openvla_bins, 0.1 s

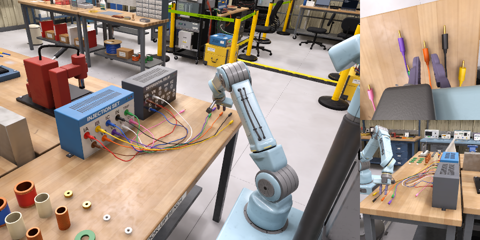R 220 -69 1496, 16 54 83, 89 28 -36, 22. Camera 1596, 6 -87 -50

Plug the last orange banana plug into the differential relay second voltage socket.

129 132 131 128 130 129 77
